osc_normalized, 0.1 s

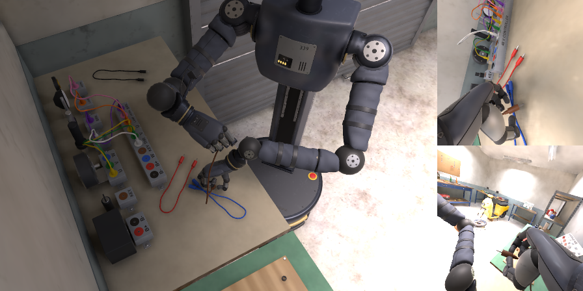R 524 -57 348, -23 44 -87, 34 87 35, 2, tips 17 34 106, 19 56 108, 7 46 62, -10 44 56, -22 42 51. L 513 -115 22, 45 8 -89, -17 99 0, 16, tips 17 -25 106, 17 -68 108, 6 -44 74, -10 -40 66, -21 -39 60. Base. Camera 1092 172 1214, -52 -24 -82, -41 91 0

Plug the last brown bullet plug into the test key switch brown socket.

[0.000, 0.000, 0.000, 0.000, 0.000, 0.000, 1.00, 0.000, 0.000, 0.000, 0.000, 0.000, 0.000, 0.000, 0.000, 0.000, 0.000, 0.000, 0.000, 0.000, 0.000, 0.000, 0.003, 0.001, -0.006, 0.000, 0.000, 0.000, 0.67, 0.000, 0.000, 0.000, 0.000, 0.000, 0.000, 0.000, 0.000, 0.000, 0.000, 0.000, 0.000, 0.000, 0.000, 0.000, 0.000, 0.000, 0.000]
